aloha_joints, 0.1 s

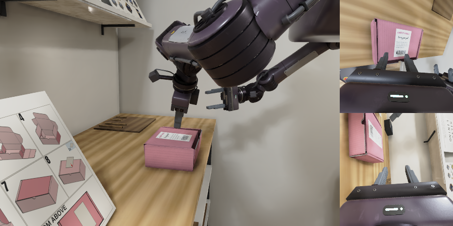R joints -59 43 21 99 -11 48 -56, 340 -382 977, 84 52 -11, 13 0 99, 49. L joints 44 16 -69 94 -60 -39 139, 417 -124 954, 18 -47 -87, -1 -88 47, 45. Torso joints 864. Base. Camera 285 662 1137, 20 -96 -20, -98 -20 2
[0.762, 0.273, -1.199, 1.644, -1.043, -0.676, 2.423, 0.41, -1.022, 0.743, 0.360, 1.736, -0.192, 0.845, -0.973, 0.45, 0.864, 0.000, 0.000, 0.000]

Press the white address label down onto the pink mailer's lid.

[0.762, 0.388, -1.130, 1.734, -1.118, -0.622, 2.441, 0.46, -1.023, 0.743, 0.361, 1.736, -0.192, 0.846, -0.973, 0.45, 0.864, 0.000, 0.000, 0.000]
